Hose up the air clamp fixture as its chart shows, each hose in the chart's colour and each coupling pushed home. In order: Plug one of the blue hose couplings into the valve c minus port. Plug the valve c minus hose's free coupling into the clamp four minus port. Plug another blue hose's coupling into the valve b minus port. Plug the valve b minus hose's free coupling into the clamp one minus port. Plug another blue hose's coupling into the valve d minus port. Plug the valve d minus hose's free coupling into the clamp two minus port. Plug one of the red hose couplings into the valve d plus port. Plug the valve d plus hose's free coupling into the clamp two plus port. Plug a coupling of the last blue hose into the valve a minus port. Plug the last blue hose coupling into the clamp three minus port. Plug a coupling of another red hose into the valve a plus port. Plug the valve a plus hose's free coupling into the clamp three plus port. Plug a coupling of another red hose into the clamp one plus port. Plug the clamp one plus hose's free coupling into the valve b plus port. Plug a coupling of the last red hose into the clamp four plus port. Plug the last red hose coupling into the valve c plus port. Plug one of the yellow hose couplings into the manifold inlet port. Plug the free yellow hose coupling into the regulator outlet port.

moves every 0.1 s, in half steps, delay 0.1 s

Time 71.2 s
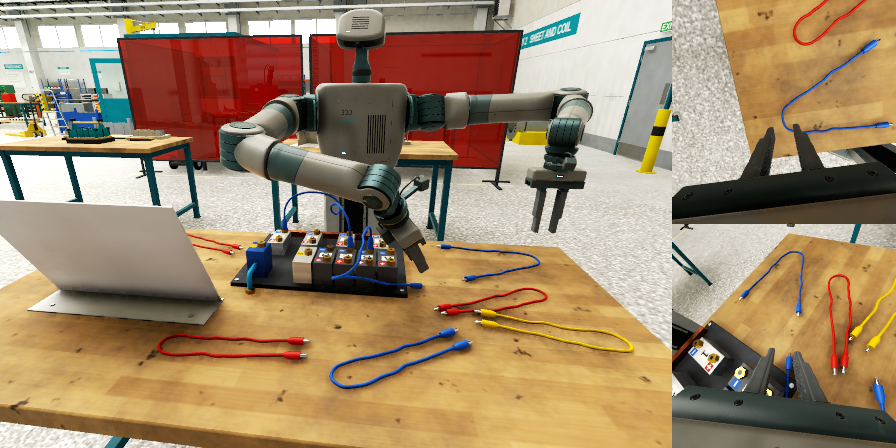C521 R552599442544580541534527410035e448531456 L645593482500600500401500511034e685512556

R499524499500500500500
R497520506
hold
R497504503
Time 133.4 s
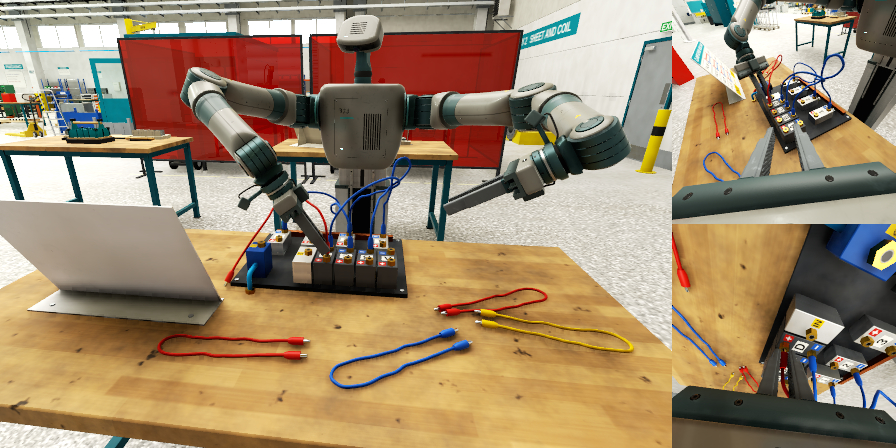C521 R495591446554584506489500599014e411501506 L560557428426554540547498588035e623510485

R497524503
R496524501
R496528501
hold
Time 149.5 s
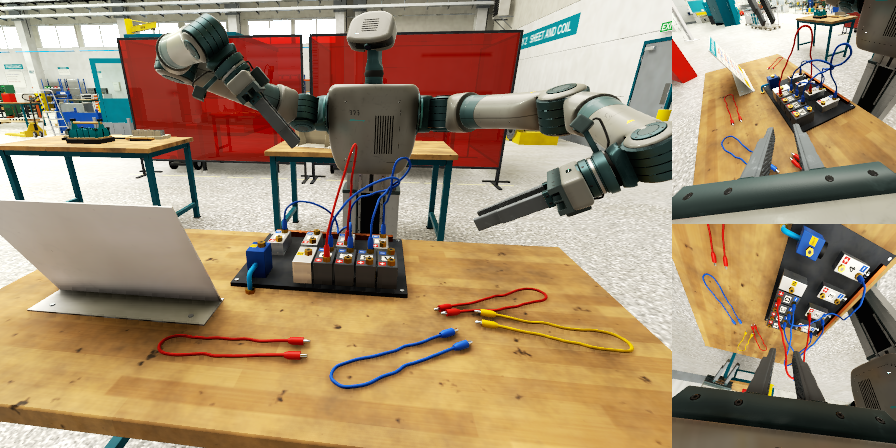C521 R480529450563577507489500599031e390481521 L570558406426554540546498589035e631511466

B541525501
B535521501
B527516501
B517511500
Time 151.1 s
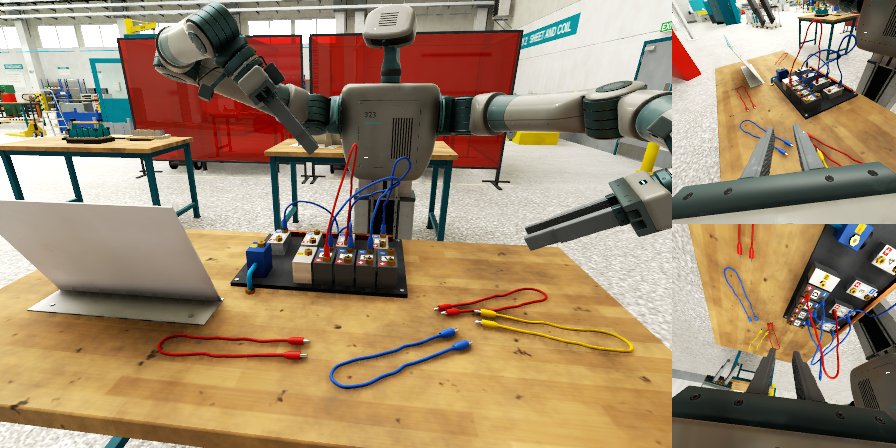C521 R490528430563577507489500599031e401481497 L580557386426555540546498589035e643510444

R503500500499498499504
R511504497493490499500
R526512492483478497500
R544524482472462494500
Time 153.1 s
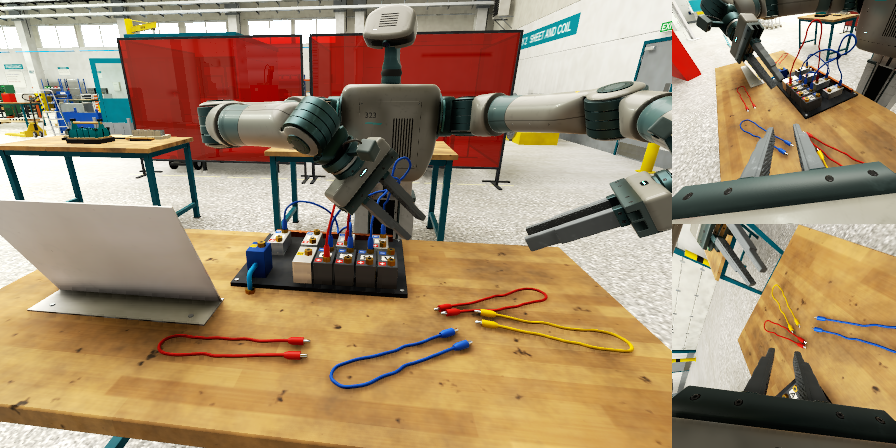C521 R539562406568570522442570458035e437518458 L581557386426555540546498589035e643510444

R545580483446440477500
R544580485445440476500
R545578486445440473500
R545580486445440473500
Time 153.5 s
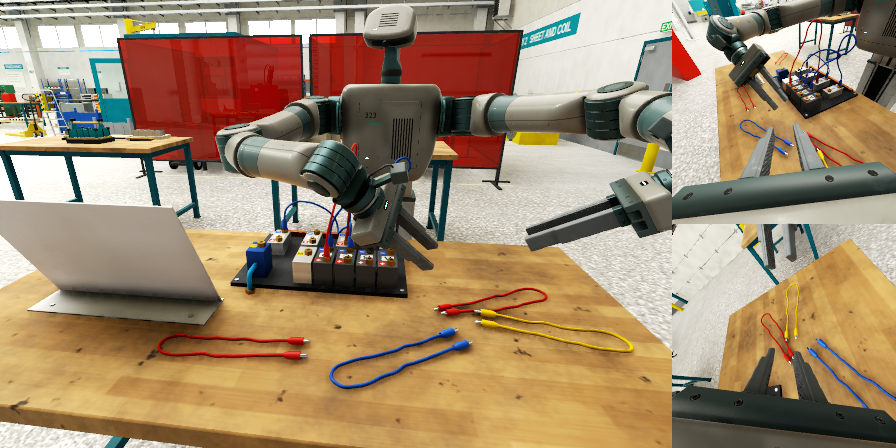C521 R547576403569567525474556422035e448531455 L581557386426555540546498589035e643510444

R543580486445440473500
R541576488445442473500
R537574489445444473500
R530564493451450476500
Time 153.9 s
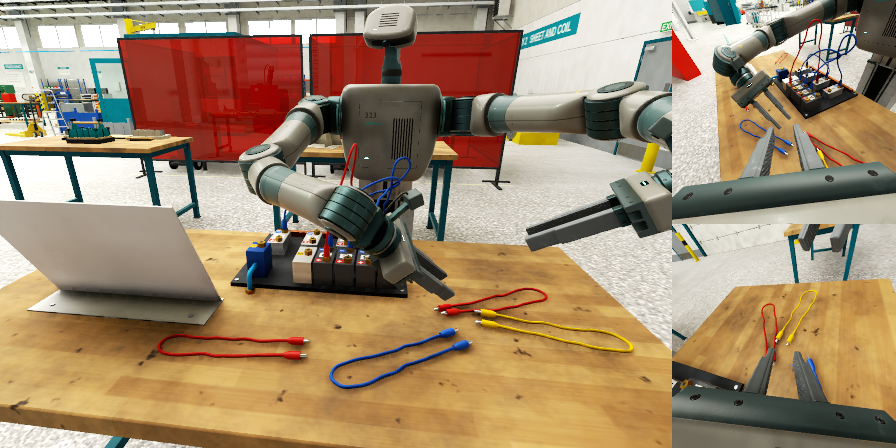C521 R555590400571564529513529405035e460542453 L581558386426555540546498589035e643510444

R518556496456456478500
R508546500468470484500
R503538503479482490500
R499528504490490496500
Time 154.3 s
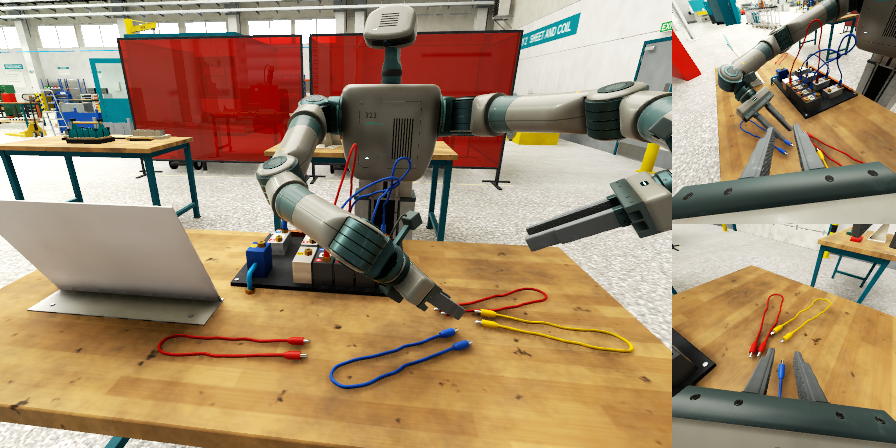C521 R559600399571563531538503407035e469549453 L581558386426555540546498589035e643510444

R497518503
R497510503
R499504504
hold
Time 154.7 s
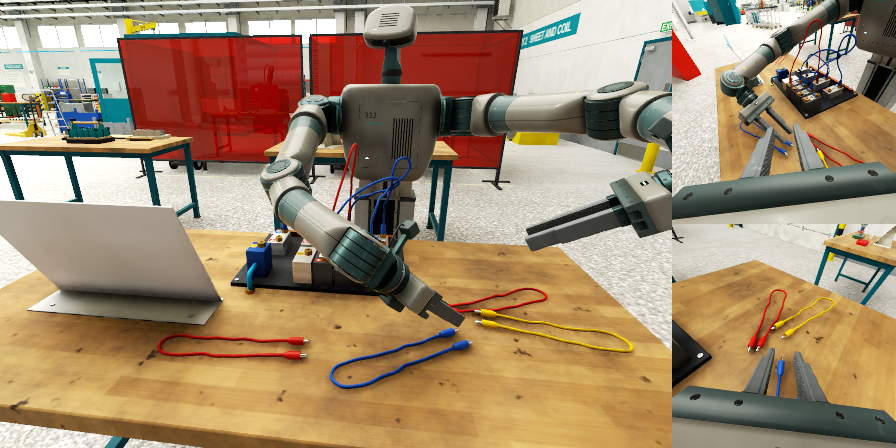C521 R559604399571563532541500409035e472551453 L581557386426555540546498589035e643510444

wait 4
R496496504
hold
hold
hold
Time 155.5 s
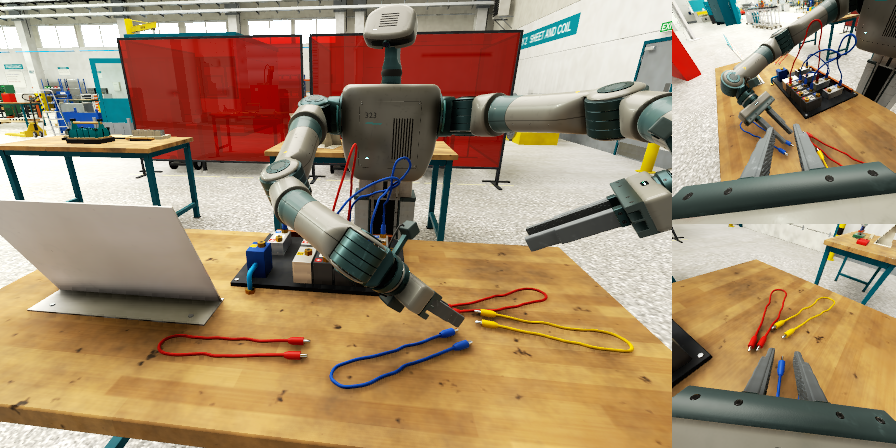C521 R558604399571563532541500409035e471551453 L581557386426555540546498589035e643510444

R499510504
R499524504
R500540506
R500544506
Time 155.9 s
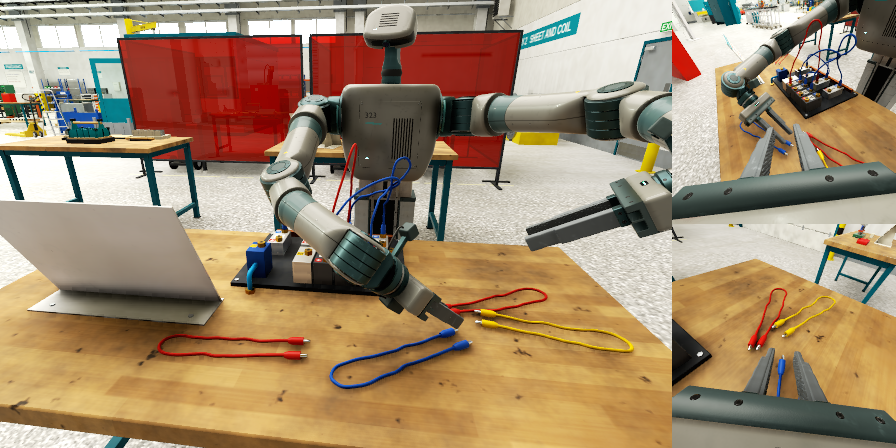C521 R558605399571563532541500409035e472552454 L581557386426555540546498589035e643510444

R500538506
R497528506
R496516504
hold
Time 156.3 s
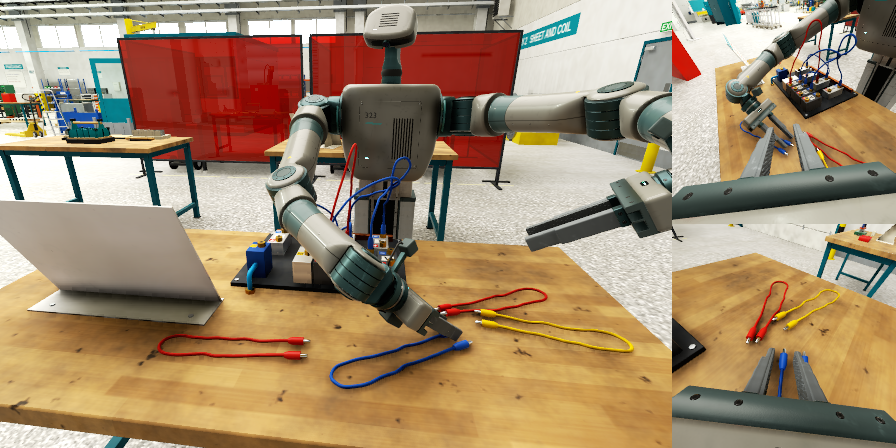C521 R559613399571563532541500409035e475555454 L581558386426555540546498589035e643510444

hold
R499498504500502500466
hold
hold
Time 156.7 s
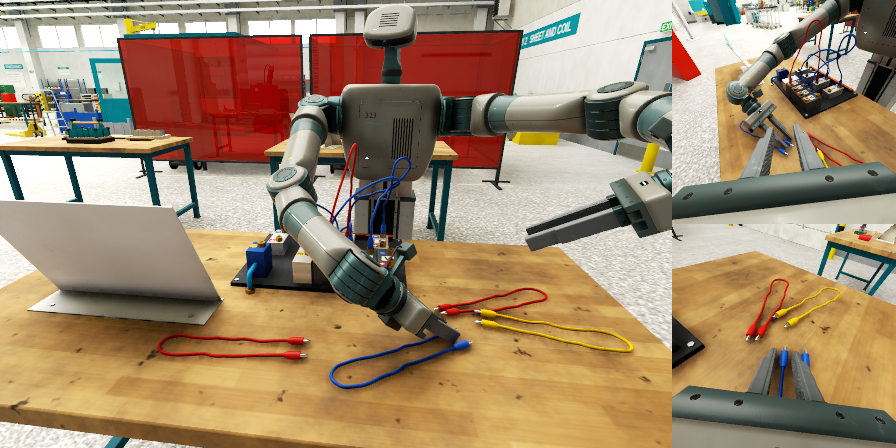C521 R558614399571563531540500409015e475556454 L581557386426555540546498589035e643510444

hold
hold
hold
R499482504
R497466503500500503500
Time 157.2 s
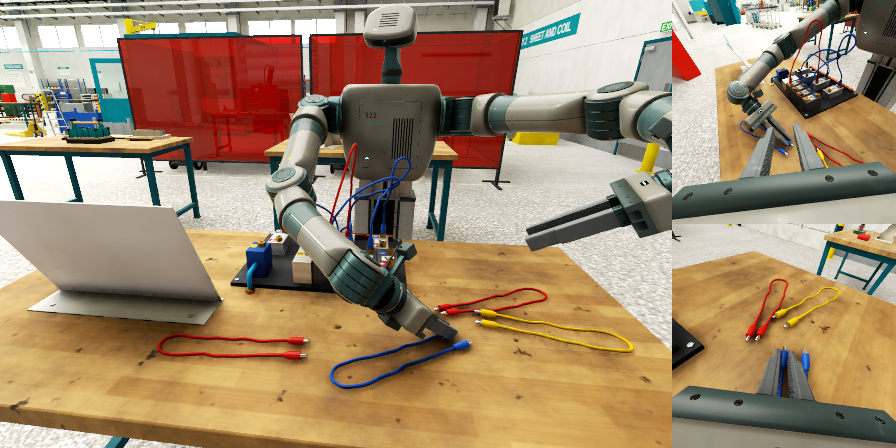C521 R558614399571563531540500408013e474556455 L581557386426555540546498589035e643510444

R494440503501500513500
R489418506503502525500
R482394507504504541500
R473374510505506554500
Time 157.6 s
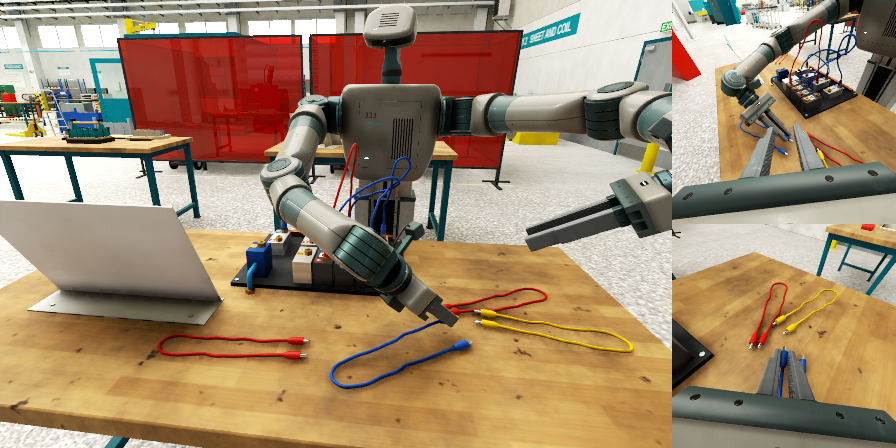C521 R557604399565569531539505408013e472550453 L580558386426555540546498589035e643510444

R465364512505508562500
R457360517502508568500
R456374529501510569500e550356491
R456394546499512571500e545366500
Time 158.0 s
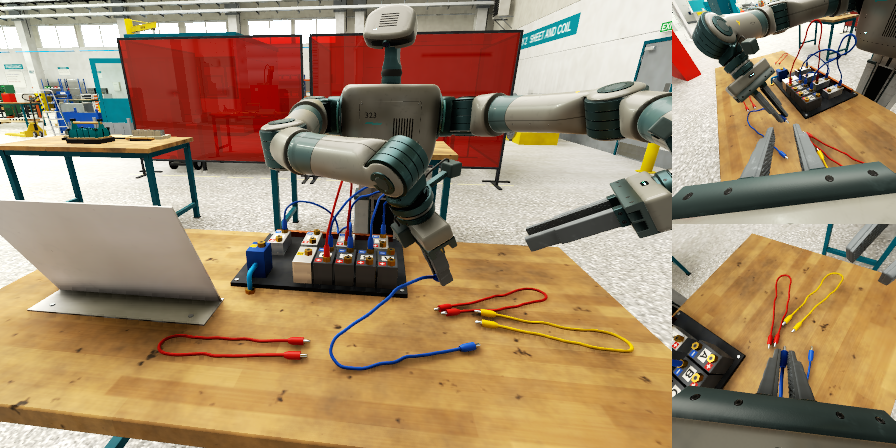C521 R552581401538587531530520407013e473528449 L581557386426555540546498589035e643510444

R460432576495514569500e524396504
R461468606492514569500
R462500630490514569500
R465518644488514568500
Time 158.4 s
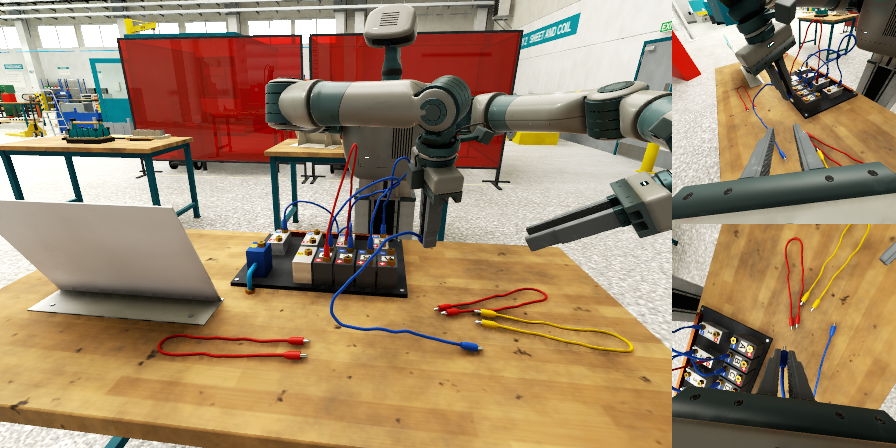C521 R545570414502597526512525404013e476507449 L581557386426555540546498589035e643510444

R466526651484514566500
R468528652483514565500e566434513
R468532644480514565500e589438516
R469534631478514561500e603456516
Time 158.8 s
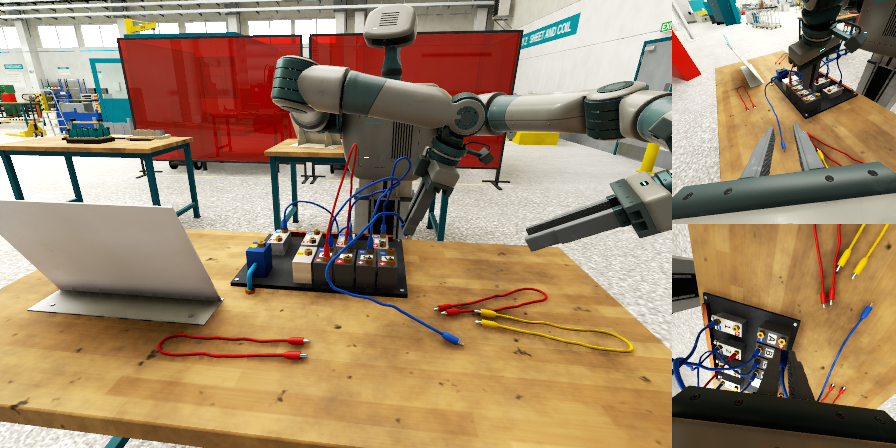C521 R540575439465592517495516401013e481497450 L581558386426555540546498589035e643510444

R477542602481510552500
R484548569486508539500
R491548540490504524500
R494542520496502513500
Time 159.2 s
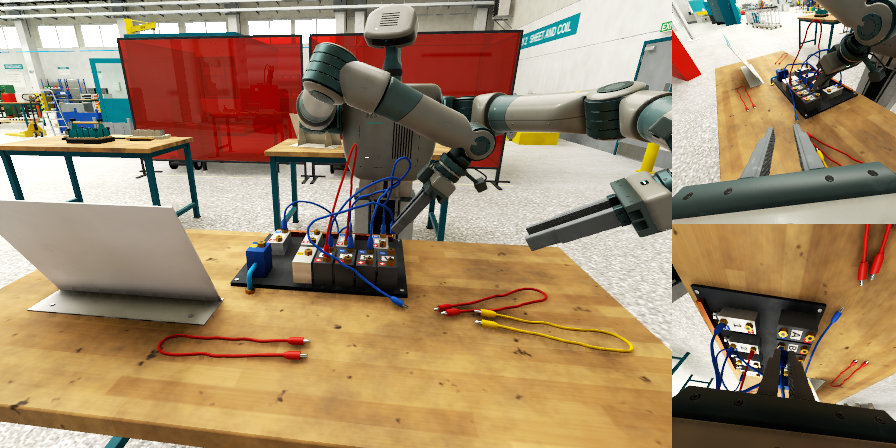C521 R536582455440580511486502401013e498492453 L581557386426555540546498589035e643510444

R496526510
hold
R500502503499500499500
hold
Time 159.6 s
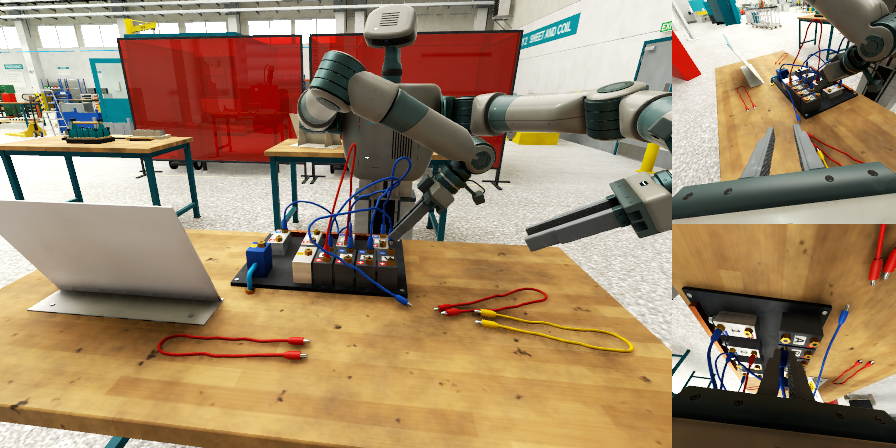C521 R536587456438577510485501401013e502496453 L580558386426555540546498589035e643510444

hold
hold
R497498503
hold
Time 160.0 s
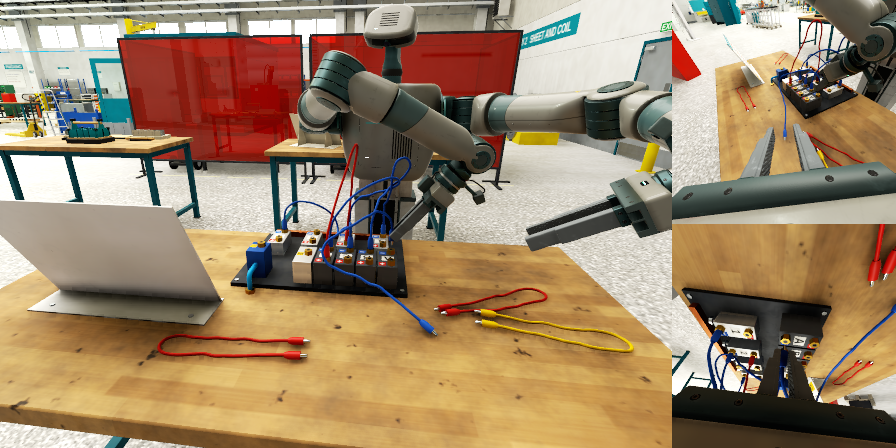C521 R536587456438578510485500401013e502496453 L581557386426555540546498589035e643510444

hold
hold
hold
hold
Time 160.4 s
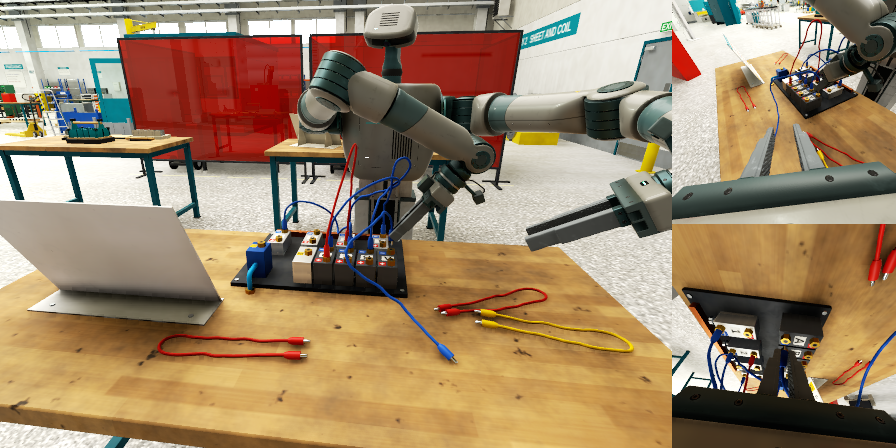C521 R536587456438578510485501401013e502496453 L581557386426555540546498589035e643510444

hold
hold
hold
hold
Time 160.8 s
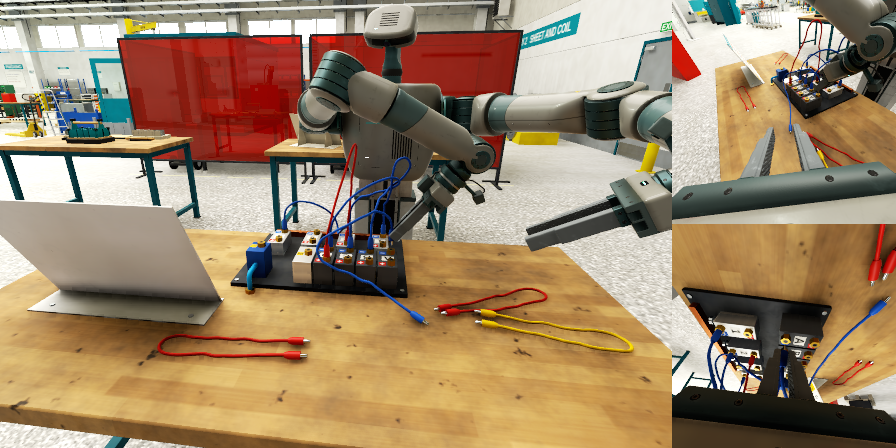C521 R536587456438578510485501401013e502496453 L581557386426555540546498589035e643510444

hold
hold
hold
hold
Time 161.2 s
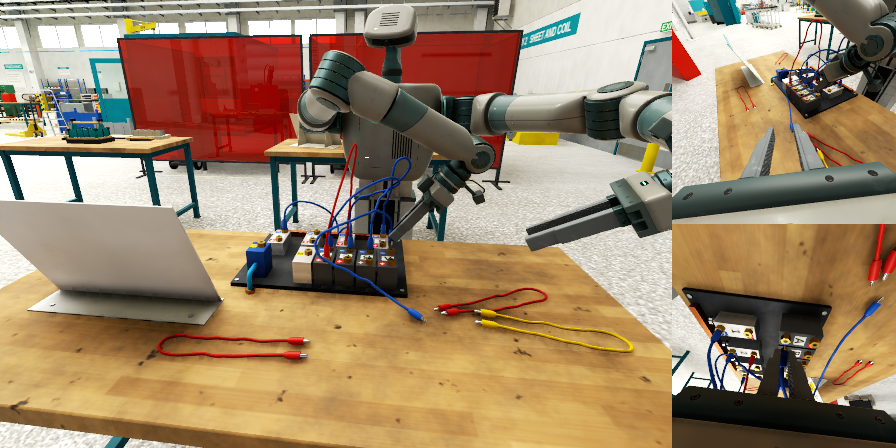C521 R536587456438578510485501401013e502496453 L581557386426555540546498589035e643510444

hold
hold
hold
hold
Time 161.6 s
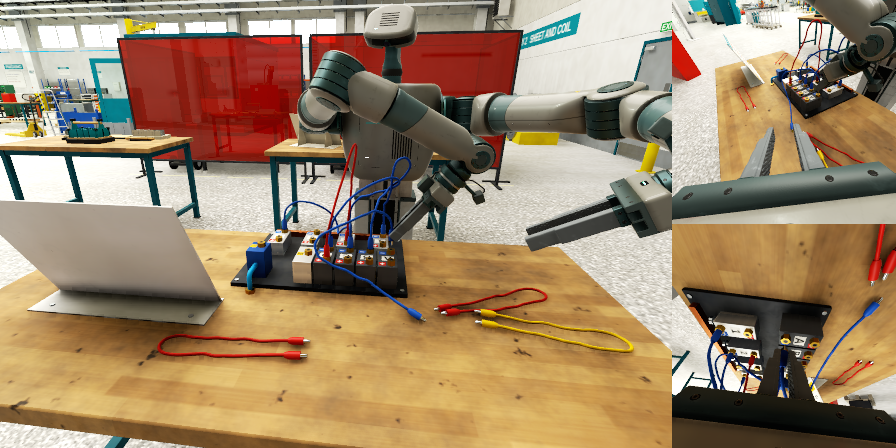C521 R536587456438578510485501401013e502496453 L581557386426555540546498589035e643510444

hold
hold
hold
hold
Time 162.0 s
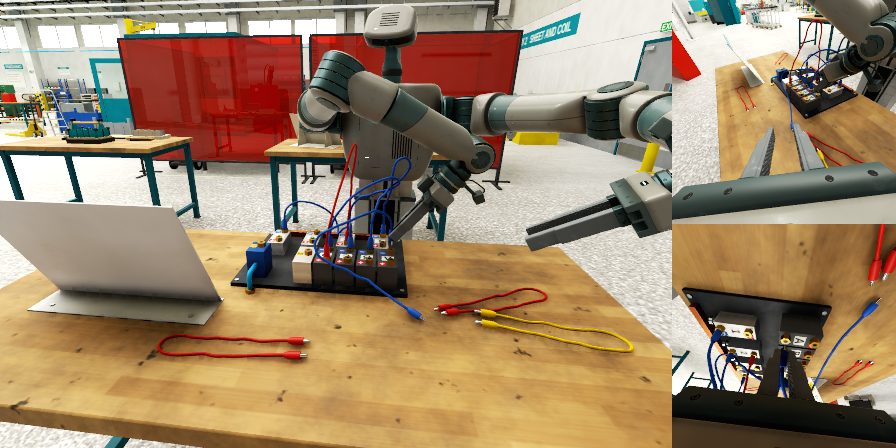C521 R536587456438578510485501401013e502496453 L581557386426555540546498589035e643510444

hold
hold
R499502501
R499508501
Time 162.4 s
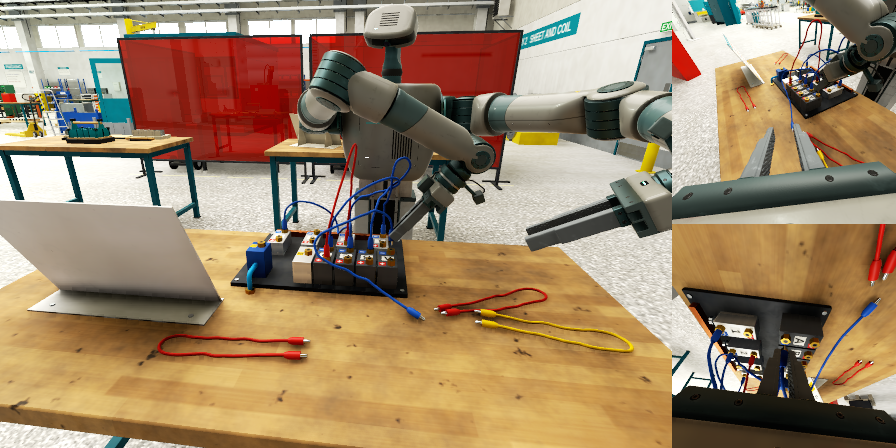C521 R536587456438578510485501401013e502496453 L581557386426555540546498589035e643510444

R497514503
R499516504
R499516504
R500514503
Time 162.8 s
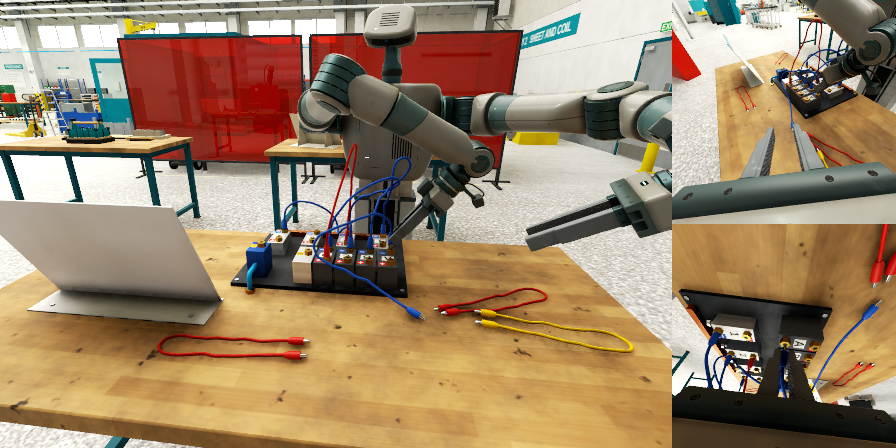C521 R536589456438578510485500401013e502498452 L581557386426555540546498589035e643510444

hold
hold
hold
hold
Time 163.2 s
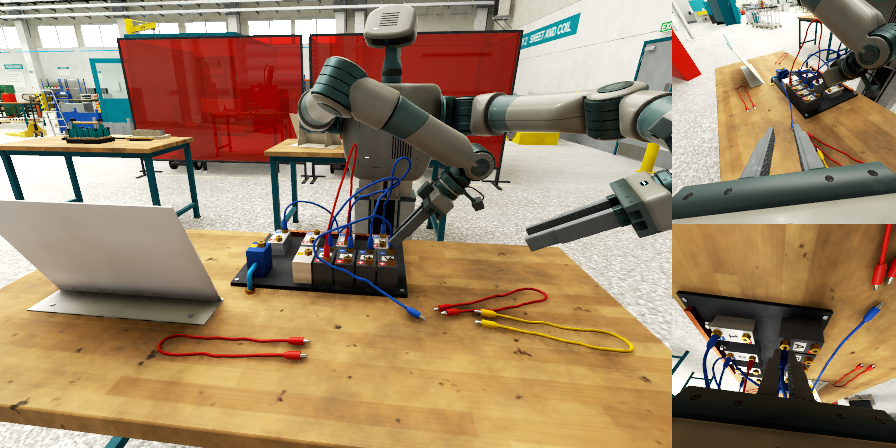C521 R536591456438578509485500401013e503499452 L581557386426555540546498589035e643510444

hold
hold
R499506504
R500512503
R500518503
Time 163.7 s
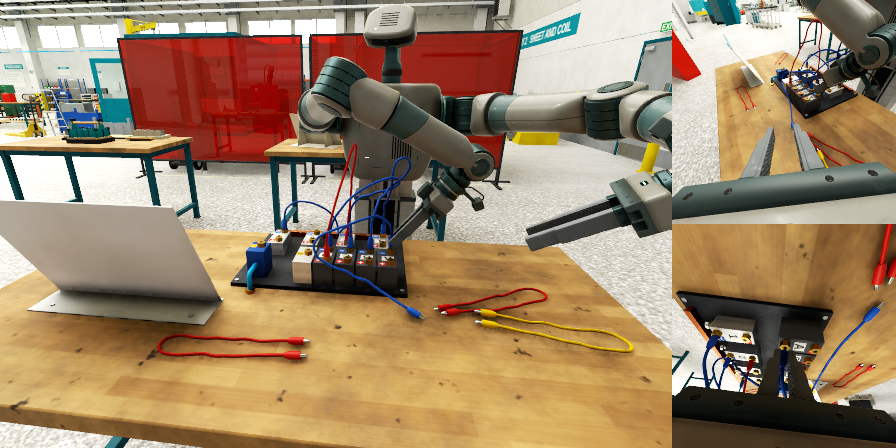C521 R536591456437577509485500401013e503499452 L581557386426555540546498589035e643510444

R500522503
R500524503
R500526503
hold
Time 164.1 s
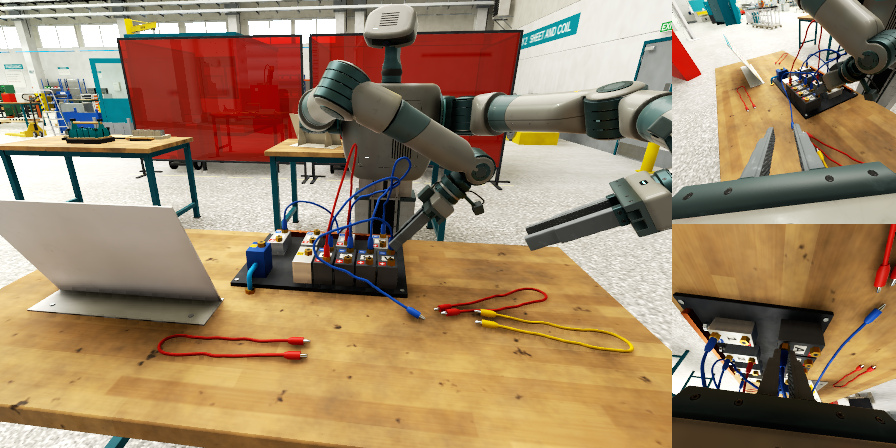C521 R536593456437577509485500401013e504501452 L581557386426555540546498589035e643510443

hold
R499506504
R499498504500500494510
R499496504500500494509
R499490501
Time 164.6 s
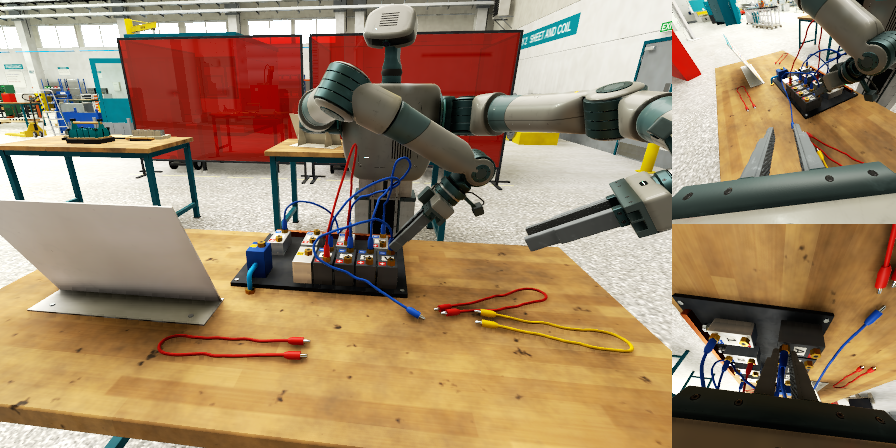C521 R536594456437577510485500401023e504501452 L581558386426555540546498589035e643510443

R510478501
R523464500
R541442496
R555424493499502499500
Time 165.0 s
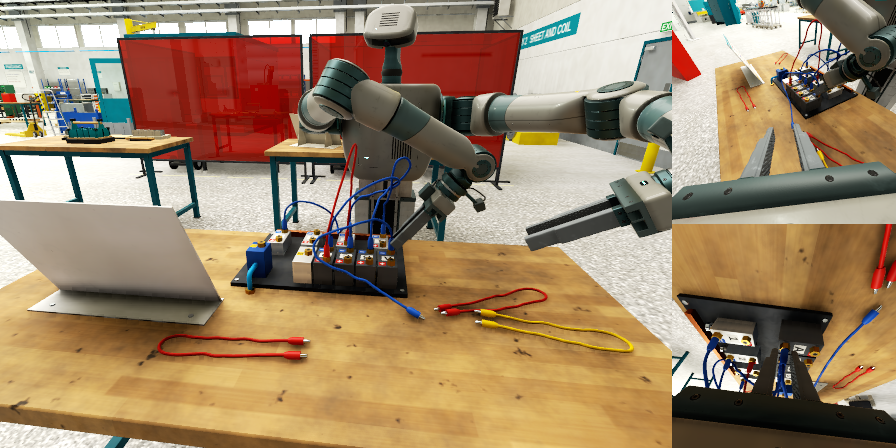C521 R538591456438578509485500401022e504499452 L580557386426555540546498589035e643510444

R564410491494502491500
R564404488492502483512
R553398476485504470500
R534396461479508459500e438418514
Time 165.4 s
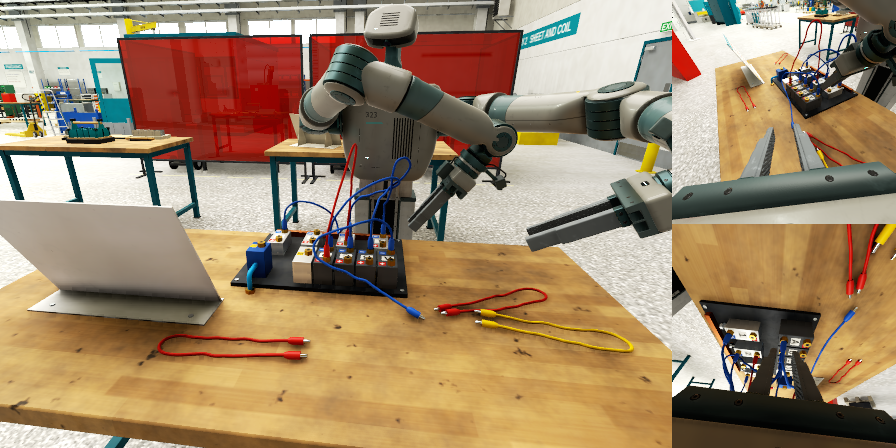C521 R548577454441581508484499401034e508491455 L581558386426555540546498589035e643510444

R509402435475510449500e395424508
R488416414474510445500
R474452397475512443500
R468494391476512442500
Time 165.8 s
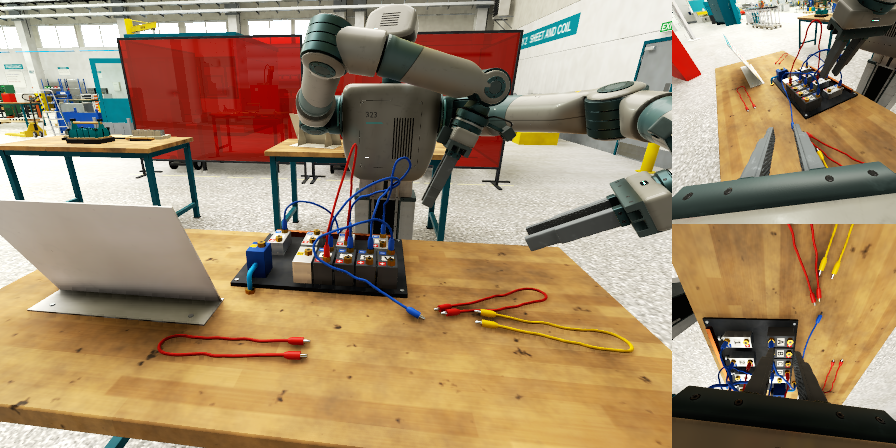C521 R552560444465594498478490403034e493478457 L581557386426555540546498589035e643510443

R470546401479512442500
R474586419481512440500
R479618436481512440500
R483636449482512439500
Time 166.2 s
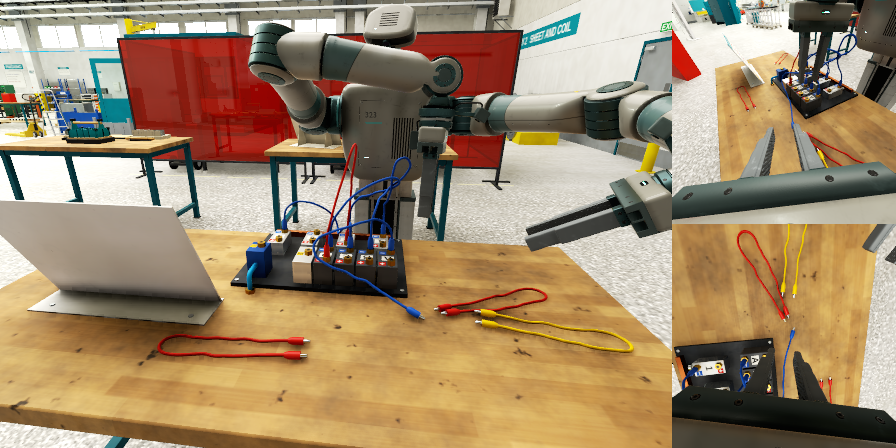C521 R547564426499599487467487406034e466485455 L581558386426555540546498589035e643510444

R485640459484512438500
R486634463486510438500e374658523
R487614473489508443500
R492592483491506450500
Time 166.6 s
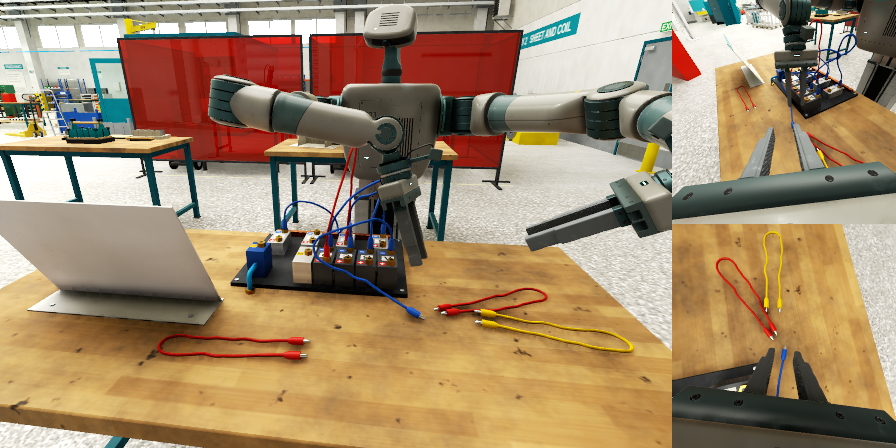C521 R545587417532592476456492410034e443509456 L581557386426555540546498589035e643510444

R496566493493506465500
R499548499496504476500
R500532500
R500524503
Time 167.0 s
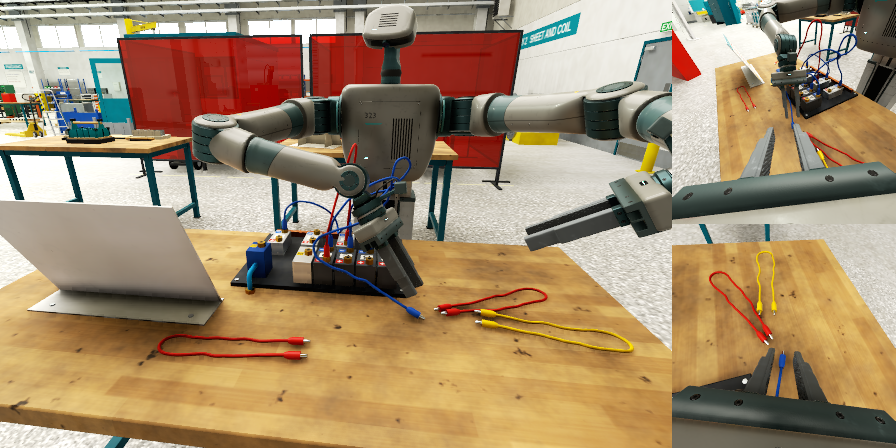C521 R543601415552581471452499412034e430527462 L580557386426555540546498589035e643510444

hold
hold
hold
hold
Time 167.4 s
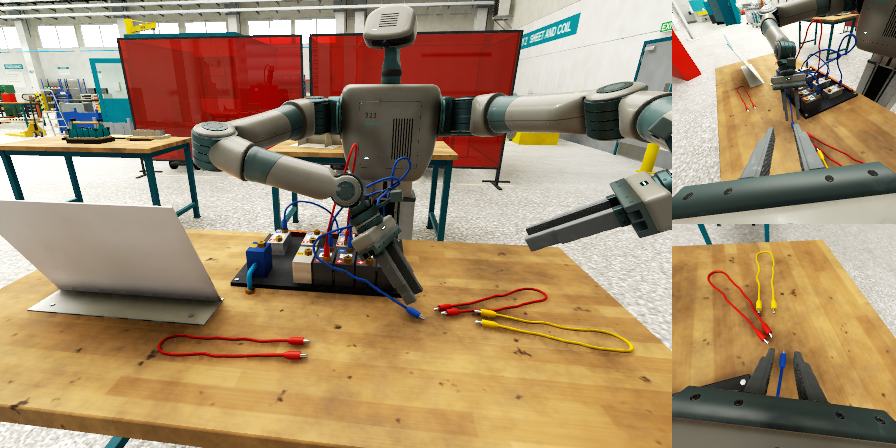C521 R544604415553579471452500412034e430531463 L580557386426555540546498589035e643510444

hold
hold
R501500501
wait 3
R499484501
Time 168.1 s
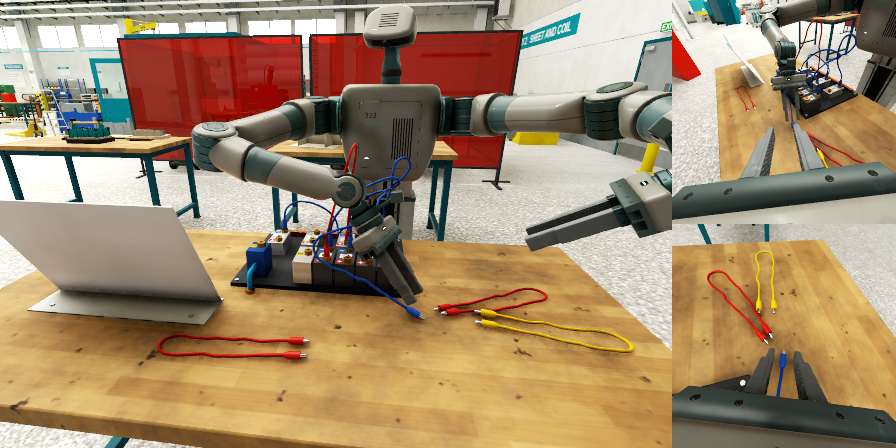C521 R544604414553579471452500412034e430531463 L581557386426555540546498589035e643510444

R497470500
R490456490501502499500
R480456477506502497500
R462468450509504497500e491470503
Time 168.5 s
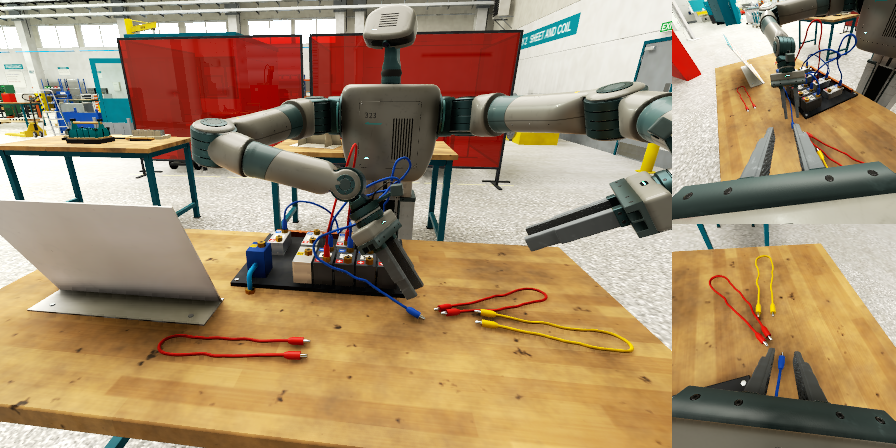C521 R543600413553579471451501413034e429529463 L581557386426555540546498589035e643510444

R447486426513504496500
R433506403514506494500
R430518398514506494500
R443524413513506496500
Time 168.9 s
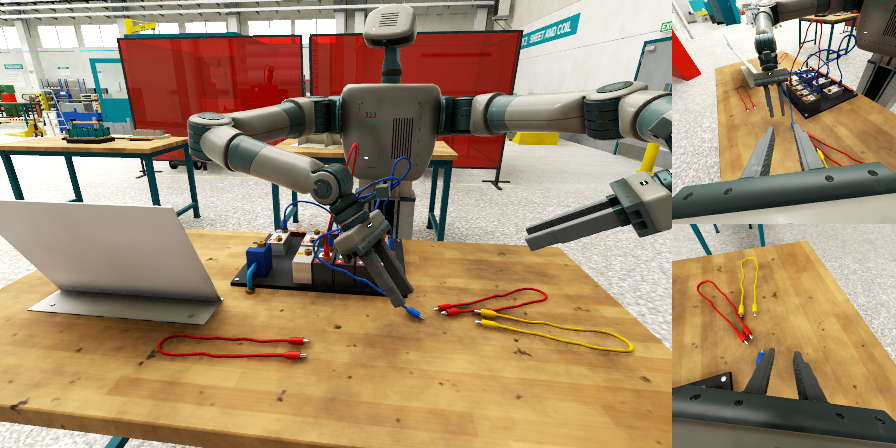C521 R534598400555580476449509414034e428526463 L581557386426555540546498589035e643510444

R459526439511506497500
R482526467509504497500
R496526490
R504522501501502499500
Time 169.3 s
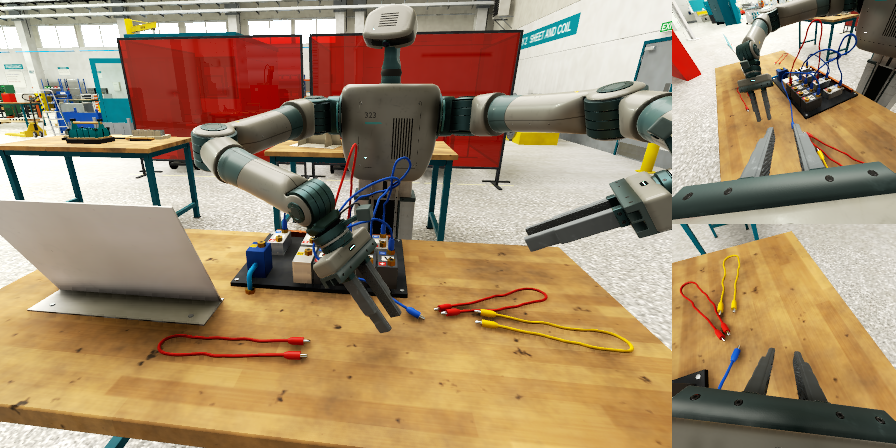C521 R528603390556581480447516417034e430531463 L580558386426555540546498589035e643510444

R506516506
hold
R501502504
hold
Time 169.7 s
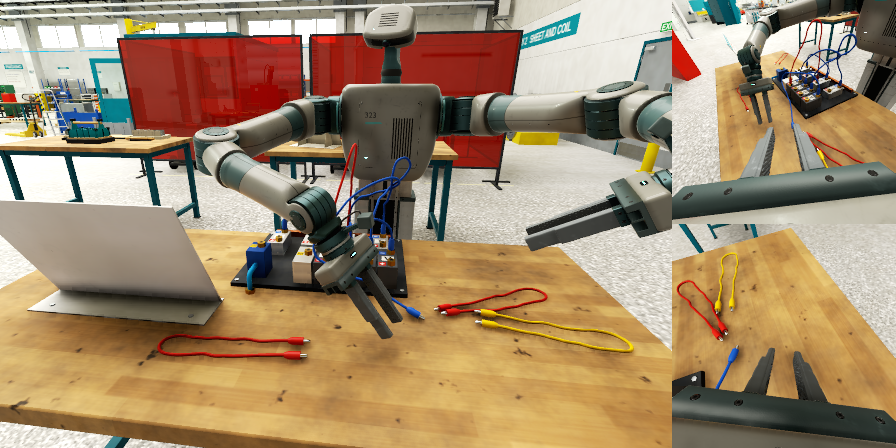C521 R528606390556580480447517417034e431534462 L580557386426555540546498589035e643510444

hold
R511498520496498501500
R524496541493498504500
R540494564489496506500
R549492578486496506500
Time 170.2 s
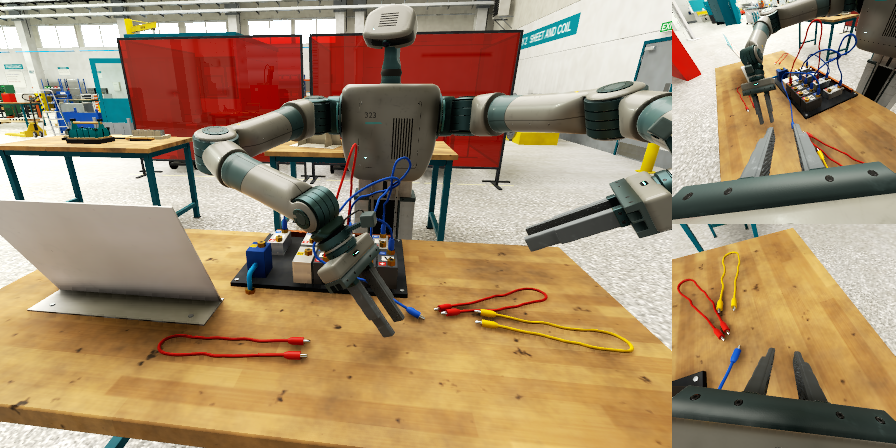C521 R530606392555581479447515416034e430533462 L580558386426555540546498589035e643510444

R554492587486494506500
R556496588486494506500e510484493
R549506578489494506500e518498490
R539518563490494504500e517508492
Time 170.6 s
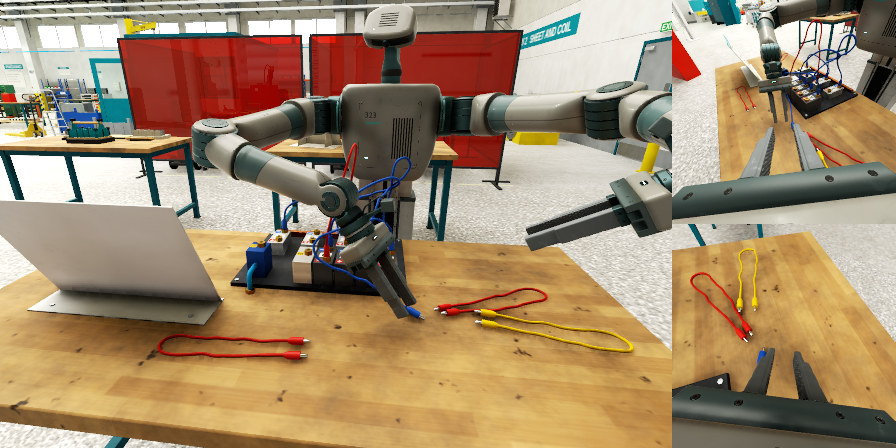C521 R539605406553581474449505414034e430529462 L581557386426555540546498589035e643510444

R522534540494496503500
R510544521
R503542509
R500534506
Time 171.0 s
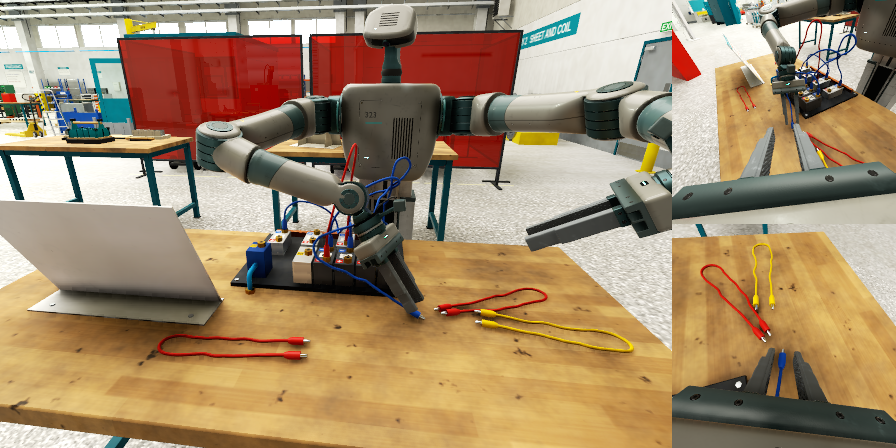C521 R544610414552581471451500413034e432532461 L581558386426555540546498589035e643510444

hold
hold
R499500501
R499498501500500500466
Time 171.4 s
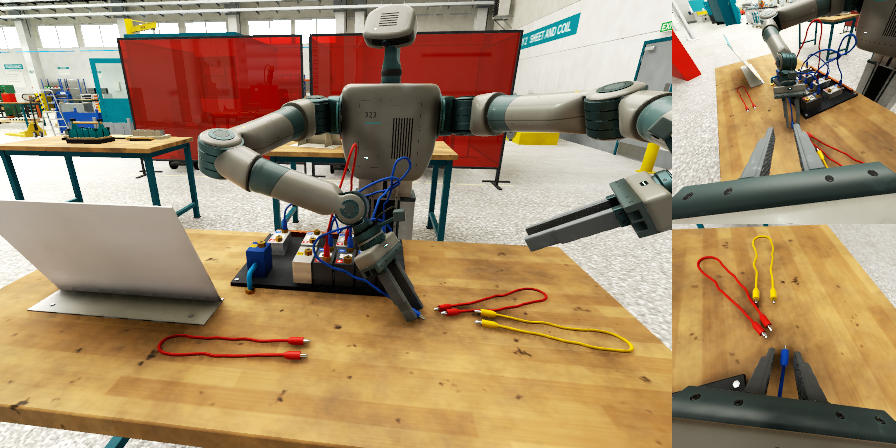C521 R545614414552581471451500413034e433535461 L580557386426555540546498589035e643510444

hold
hold
hold
hold
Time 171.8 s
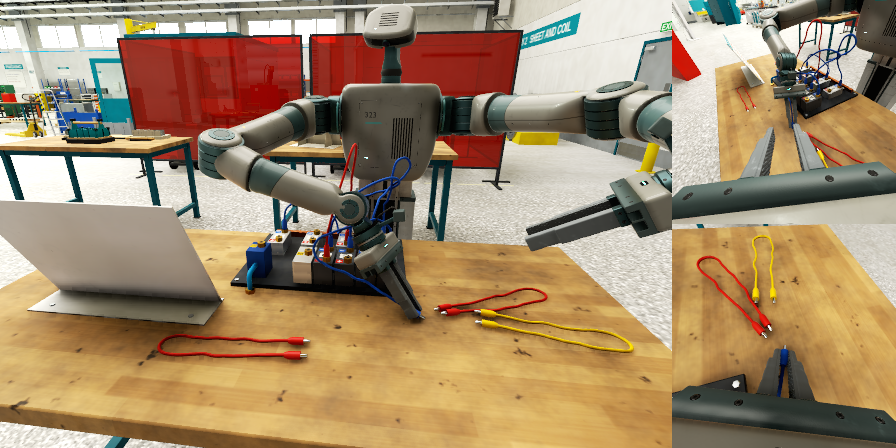C521 R545614414552581471451500413014e433535461 L581557386426555540546498589035e643510444

hold
R500484503
R497468503501502499500
R493442501507508499500
